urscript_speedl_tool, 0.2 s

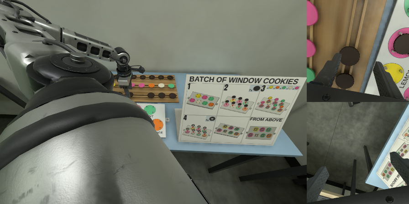R 306 98 -61, 0 100 0, -54 0 84, 110. L -139 435 445, 0 100 -1, -4 -1 -100, 58. Base. Head 57 50. Camera 498, 0 77 64, 100 0 0

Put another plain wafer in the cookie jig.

speedl(in_tool([0.000, 0.000, 0.000, 0.00, 0.00, 0.00]), a=5) # right
rq_move(0) # right
speedl(in_tool([-0.035, -0.071, 0.036, 0.00, 0.00, 0.00]), a=5) # left
rq_move(120) # left
set_base([0.000, 0.000, 0.00])
set_head([0.00, 0.00])
